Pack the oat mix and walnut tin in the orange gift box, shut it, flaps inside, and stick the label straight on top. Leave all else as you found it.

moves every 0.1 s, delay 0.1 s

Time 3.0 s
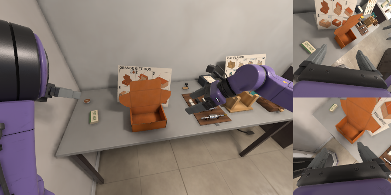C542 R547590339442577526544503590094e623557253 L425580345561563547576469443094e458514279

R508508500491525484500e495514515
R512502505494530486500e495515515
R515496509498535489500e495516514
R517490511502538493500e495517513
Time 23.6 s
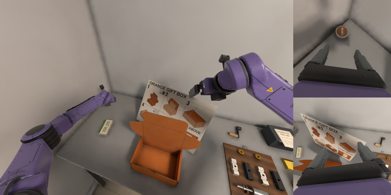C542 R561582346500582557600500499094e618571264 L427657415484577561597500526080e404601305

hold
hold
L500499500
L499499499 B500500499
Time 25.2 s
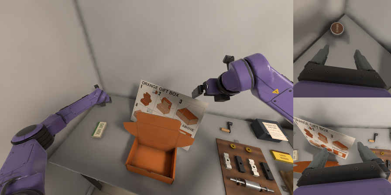C542 R564582344502582557600500497094e620571263 L419656411482581556595500530080e399599302

R503500498500501500500 L477500490500497500500 B500500481
R503500498 L475499489500496500500e486499488 B500500480
R503500498 L474500488500496500500 B500500479
R503500498 L472501486500496500500 B500500479
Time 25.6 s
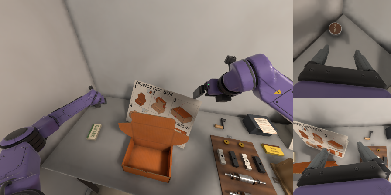C542 R565582344502582557600500496094e620571263 L410656407480581555594500534080e394597298

R503500499 L471500485500495500500 B500500478
R502500499 L469500484500495500500 B500500477
R502500499500501500500 L469499484500495500500 B500500475
R502500498 L468500483500495500500 B500500475
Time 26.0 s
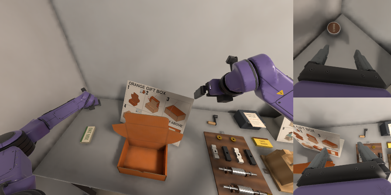C542 R566582343502582557600500496094e621572262 L400656402477581554592500540080e388596293

R503500499 L467500481500495500500 B500500474
R502500499 L466500479500495500500 B500500475
L465500478499494500500 B500500474
R501500499 L464500477499494500500 B500500474
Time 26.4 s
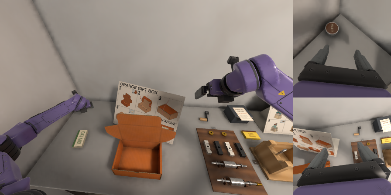C542 R566582343503582557600500495094e621572261 L388656395473581553589500545080e382593287

L464500477500494500500 B500500473
R502500499 L465500476500494500500 B500500473
L466500475500494500500 B500500473
L466499474500494500500 B500500473
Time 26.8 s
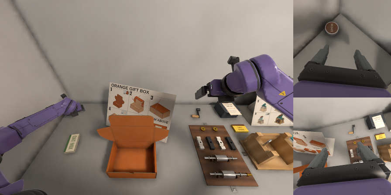C542 R567582343503582557600500495094e621572261 L375656387469581550586500552080e377588279

L465500473500494500500 B500500473
L465500472499494500500 B500500473
L466500472499494500500 B500500473
R499500500 L467500472500494500500 B500500474
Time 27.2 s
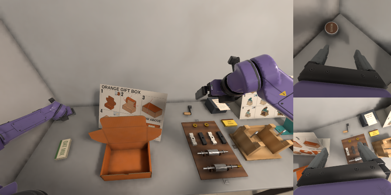C542 R567582343503582557600500495094e621572261 L363656377466581548581500558080e374583272

L468500471500494500500 B500500475
R498500501 L469500471500494500500 B500500475
L470500470500494500500e497481483 B500500476
L472500471500494500500 B500500476
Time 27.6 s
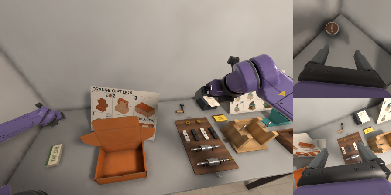C542 R566582343503582557600500495094e621572261 L351656367462581545577500564080e371577265

R499500501 L472499471500495500500 B500500477
L474499472500495500500 B500500478
R498499501 L475500472500495500500 B500500479
R497499501500499500500 L476500472500495500500 B500500480
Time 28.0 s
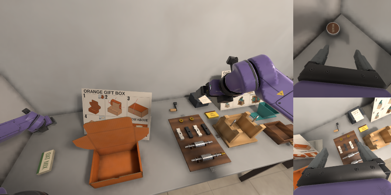C542 R566582343503582557600500495094e621572261 L342656356459581543573500569080e370571260

L477500473499495500500 B500500481
R498500501 L478500474499495500500e501487490 B500500482
R498500501 L481500475500495499500 B500500483
R497500501 L482500476500496500500 B500500484
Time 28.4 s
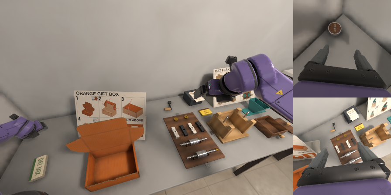C541 R565582344502582557600500496094e621571262 L334656347457581540568500573080e370567255

R497500501500499500500 L483499477500496500500 B500500486
R497500501 L484500479500497500500 B500500487
R497500502 L486500480500497500500 B500500489
R496500502 L487500482500497500500 B500500490
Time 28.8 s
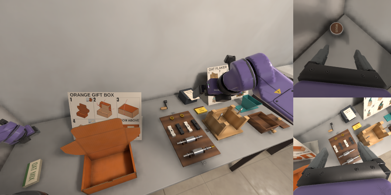C542 R564581344502582557600500497094e620571263 L328656339455581538565500576080e371563252

R496500502500499500500 L489500483500497500500 B500500492
R497500502 L490500485500497500500 B500500493
R497500502 L491500487e501494498 B500500494
R497500501500499500500 L493500490499498500500 B500500495
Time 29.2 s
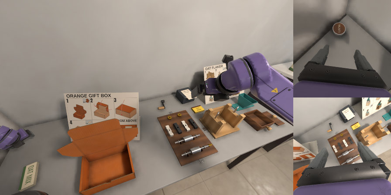C542 R563582345501582557600500498094e620571263 L324656333454581537562500578080e371561249

R497500501 L494500491
R496500502 L496500493
R496500502500499500500 L496500493500499500500
R496500502 L497500494
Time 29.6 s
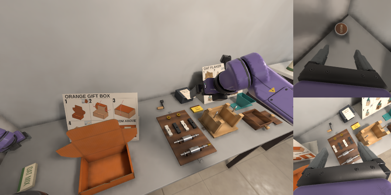C542 R562582346501582557600500499094e619571264 L321656330453581535561500579080e371560249

L498499497
hold
hold
hold
L495500505500492500497
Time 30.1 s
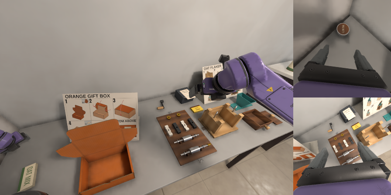C542 R561582346500582557600500499094e618571264 L321656329453581535560500580080e372559249

L489499510500484500496
L485499515500478500500
L485499515500477500500
L486499515500477500500
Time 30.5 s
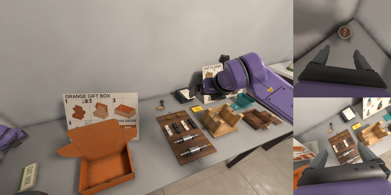C541 R561582346500582557600500499094e618571265 L318656332448581528548500588076e371563253

L485499515500477501496
L485498515500477501500
L486499515500477501500
L486499515500477501500
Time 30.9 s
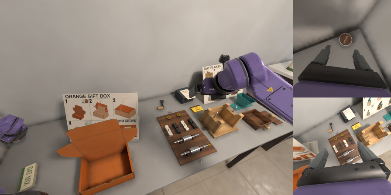C541 R561582346500582557600500499094e619571265 L312656337443581512521500598072e371572261

L488499514500479501500
L492499510500485500500
L497499504500493500497
hold
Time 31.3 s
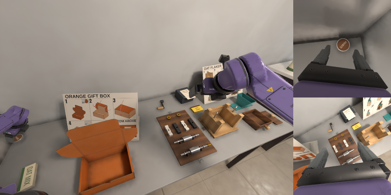C542 R561582346500582557600500499094e619571264 L308656342442581497495500600072e374582272

L500499499500500501500
hold
hold
hold
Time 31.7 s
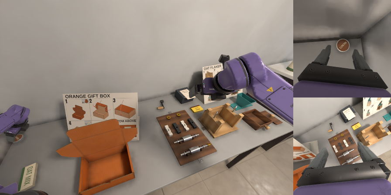C541 R561582346500582557600500499094e618571265 L308656342441581496493500600069e374583273

L493509500500500500503
L487517500
L483523500
L484522501
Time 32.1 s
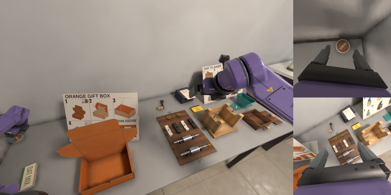C541 R561582346500582557600500499094e618571265 L306658342441581496493500600072e375585275

L486519500
L489516500
L491512499
L494509500
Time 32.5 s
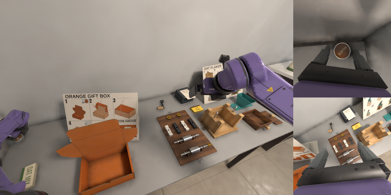C542 R561582346500582557600500499094e619571264 L300666342442581496493500600072e379593281

L496505500
hold
hold
hold
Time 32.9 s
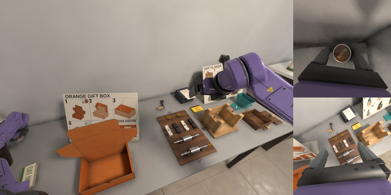C542 R561582346500582557600500499094e619571264 L299668342442581496493500600072e381594283

L500499499500500500460
L500499500500500500460
L500500500500500500460
L500500500500500500490
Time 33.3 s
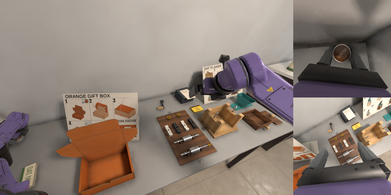C542 R561582346500582557600500499094e619571264 L299668342442581496493500600054e380594283

L500500500500500500490
L500500499500500500490
hold
hold
hold
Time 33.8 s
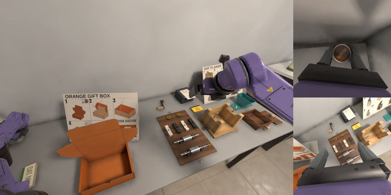C542 R561582346500582557600500499094e618571264 L299668342442581496493500600053e380594283

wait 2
L508486498
L517473496
L524462493
L527460492500501500500
L529459494500504500500
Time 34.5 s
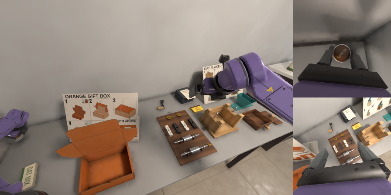C542 R561582346501582557600500499094e619571264 L305659341441581496493500600053e374583272

L533459497500507499500e491465470
L538458501500510499500e494464471
L543457503499513499500
L547455505500516500500
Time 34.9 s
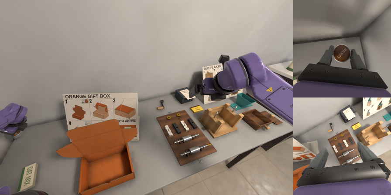C542 R561582346501582557600500499094e619571264 L315647339441581501501500600053e371573264

L549454505500517500500
L550455505500518499500
L550455506499518499500e503478477
L549455507500518499500e504480480
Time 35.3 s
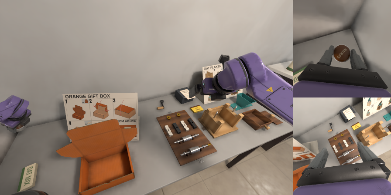C542 R561582346500582557600500499094e618571264 L331631341442581512521500598053e371563254

L550455506500518500500e505481483
L550455506500518500500e505484484
L551456506500518500500e504487487
L551458506500518500500e504489490
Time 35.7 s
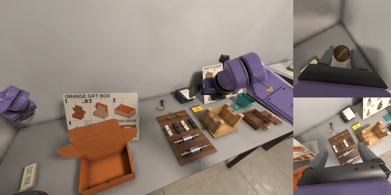C542 R561582346501582557600500499094e618571264 L351612343447581526544500590053e373555246

L552460506500519499500
L553462506500519499500e500501496
L555463506500519499500e496513503
L556466506500519500500e492524509
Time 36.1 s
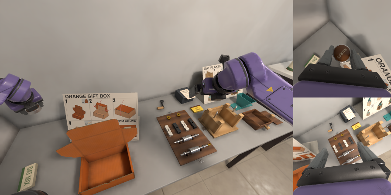C542 R561582346501582557600500499094e618571264 L367600345453581536561500579053e374553244

L557468507500520500500e492528518
L558471507500520500500e493530526
L559473506500520500500e495529532
L561476506500520500500e498530540
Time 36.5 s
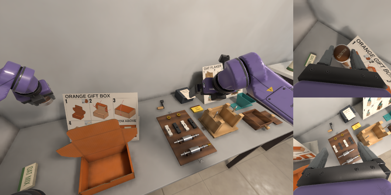C542 R561582346501582557600500499094e619571264 L390588347464581547580500561053e371565252

L562479506500521500500e502526544
L564483506500521500500e505523547
L565486506500521500500
L566490505500522500500
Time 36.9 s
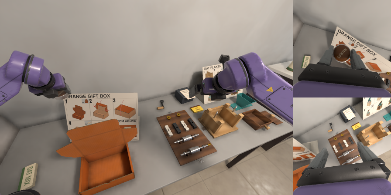C542 R561582346501582557600500499094e619571264 L409581349475581553591500542053e371572263

L567493505500522499500
Re499500500 L568496505500522499500e517497537
L569496505500522499500
L569496504501522500500
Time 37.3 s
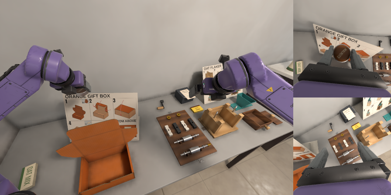C542 R561582346501582557600500499094e619571264 L436579351492581558599500513053e378574283

L570498503500523500500
L569498504500523499500
L565498504500521499500
L545499502500515499500
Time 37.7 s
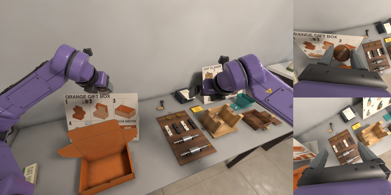C542 R561583346501582557600500499094e618572264 L461578353508581558599501485053e388574297

hold
L505500500
hold
hold
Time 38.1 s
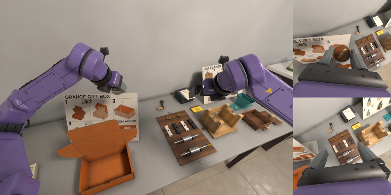C542 R561583346500582557600500499094e618572264 L469578353514581557597500475053e391574300

hold
L500500500
B500500503
B501500512
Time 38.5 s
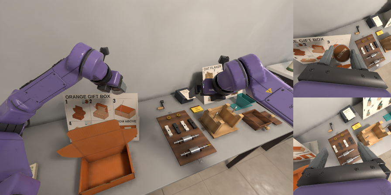C542 R561583346500582557600500499094e618572264 L469578353514581557597500476053e391574300

B502500527
R498500501 L498500500 B503500542
B504500555
R497500501 L497500500 B505500565
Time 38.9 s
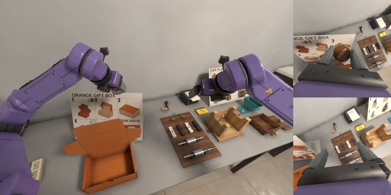C541 R561583346500582557600500499094e617572267 L469578353514581557597500476053e389574297

B505500574
B505500579
R499499500 B505500582
B506500581
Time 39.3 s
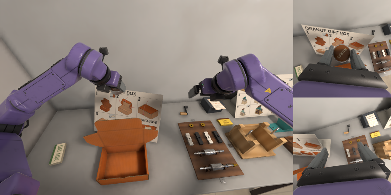C542 R560583346500582557600500499094e618572265 L469578353514581557597500476053e391574299

L499500500 B506500577
B505500571
R501500499 B504500562
L501499499 B504500551
